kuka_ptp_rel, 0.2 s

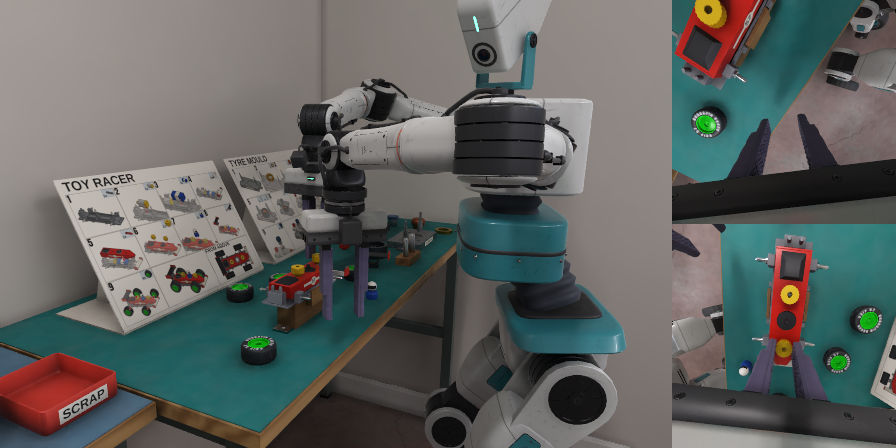R joints 108 -10 -103 72 -68 80 9, 419 120 113, 0 0 -100, 93 -36 0, 24. L joints 113 73 -115 130 93 -84 -11, 341 300 72, 0 0 -100, -91 -41 0, 42. Torso joints 301. Base. Camera 230 1056 392, 16 -96 -22, -99 -16 1

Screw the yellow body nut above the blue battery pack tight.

R: PTP_REL {A1 1.52, A2 -0.54, A3 -1.95, A4 -0.28, A5 2.42, A6 -1.31, A7 22.47}
R: GRIP(22.2)
